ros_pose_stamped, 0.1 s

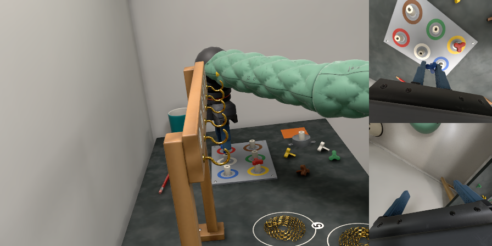R 637 -74 267, 0 0 -100, 0 100 0, 110. L 1018 408 77, 5 -7 -100, -91 41 -8, 24. Camera 273 1122 499, 74 -59 -32, -66 -74 -15
right_pose: {position: {x: 0.6367, y: -0.0740, z: 0.2668}, orientation: {x: 0.000, y: -1.000, z: 0.001, w: 0.001}}
right_gripper: {position: 0.1100}
left_pose: {position: {x: 1.0179, y: 0.4082, z: 0.0766}, orientation: {x: -0.539, y: 0.841, z: -0.045, w: 0.004}}
left_gripper: {position: 0.0239}

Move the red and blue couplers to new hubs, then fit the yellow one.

right_pose: {position: {x: 0.6368, y: -0.0740, z: 0.2666}, orientation: {x: 0.000, y: -1.000, z: 0.000, w: 0.001}}
left_pose: {position: {x: 1.0074, y: 0.4199, z: 0.0742}, orientation: {x: -0.709, y: 0.703, z: -0.063, w: -0.008}}
left_gripper: {position: 0.0000}
